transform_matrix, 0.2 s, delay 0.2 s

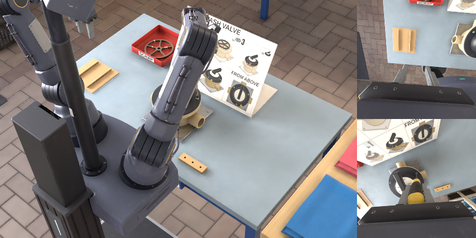R 455 -43 253, -1 0 -100, -26 -97 0, 29. L 325 376 307, 0 0 -100, 0 -100 0, 46. Base. Camera -645 -980 1540, 50 47 -73, 65 -76 -5
right matrix: 0.966 -0.257 -0.006 0.455 -0.257 -0.966 -0.002 -0.043 -0.005 0.004 -1.000 0.253; gripper: 0.029
left matrix: 1.000 0.000 0.003 0.325 0.000 -1.000 0.002 0.376 0.003 -0.002 -1.000 0.307; gripper: 0.046
base: 0.000 0.000 0.000

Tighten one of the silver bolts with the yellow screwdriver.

right matrix: 0.317 -0.948 -0.003 0.457 -0.948 -0.317 -0.005 -0.041 0.004 0.004 -1.000 0.250; gripper: 0.000
base: 0.000 0.000 0.001
